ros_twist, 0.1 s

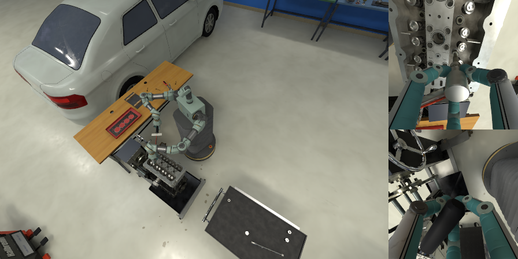R 419 -145 937, 21 -2 -98, -80 57 -19, 7, tips 0 -12 147, 9 5 147, -9 7 147. L 648 191 996, 16 5 -99, 58 80 14, 15, tips 0 21 146, 11 -5 145, -12 -6 145. Base. Camera 569 936 2515, -25 -43 -87, -78 62 -9

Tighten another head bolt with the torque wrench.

right_twist: {linear: {x: 0.205, y: -0.112, z: 0.034}, angular: {x: -0.06, y: 0.01, z: 0.56}}
right_gripper: {position: 0.000}
right_thumb: {thumb_x: 0.000, thumb_y: 0.000, thumb_z: 0.000}
right_index: {index_x: 0.000, index_y: 0.000, index_z: 0.000}
right_middle: {middle_x: 0.000, middle_y: 0.000, middle_z: 0.000}
left_twist: {linear: {x: 0.008, y: 0.001, z: -0.001}, angular: {x: -0.06, y: -0.02, z: 0.54}}
left_gripper: {position: 0.025}
left_thumb: {thumb_x: 0.000, thumb_y: 0.000, thumb_z: 0.000}
left_index: {index_x: 0.000, index_y: 0.000, index_z: 0.000}
left_middle: {middle_x: 0.000, middle_y: 0.000, middle_z: 0.000}
cmd_vel: {linear: {x: 0.000, y: 0.000}, angular: {z: 0.00}}
